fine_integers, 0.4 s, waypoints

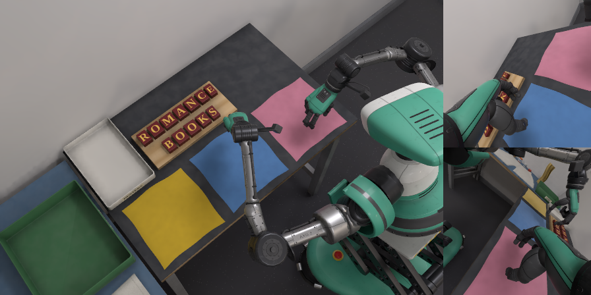R 425 45 94, -1 1 -100, 1 100 1, 54, tips 15 12 124, 24 80 126, 6 81 125, -10 40 66, -21 39 60. L 545 295 124, 2 7 -100, -85 52 2, 49, tips 15 -15 124, 24 -79 126, 6 -79 125, -10 -40 66, -22 -39 60. Base. Camera -4 769 1520, 36 -26 -90, -64 -76 -4
42470,4461,9428,-192,-31325,-153,5400,1526,1159,12433,2387,8030,12565,619,8090,12538,-1005,3977,6642,-2104,3852,6000,54461,29522,12379,-15084,26931,768,4872,1493,-1522,12436,2381,-7878,12560,643,-7910,12535,-989,-4009,6601,-2162,-3889,5996,0,0,0

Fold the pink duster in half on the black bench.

42224,4642,8205,-192,-31325,41,4649,1529,1472,12394,2335,7923,12514,625,7915,12585,-1002,4049,6663,-2104,3952,5900,55607,23969,11738,-11801,28612,574,4932,1507,-1475,12439,2378,-7891,12563,640,-7937,12536,-928,-4010,6573,-2143,-3891,6006,-13,-22,2
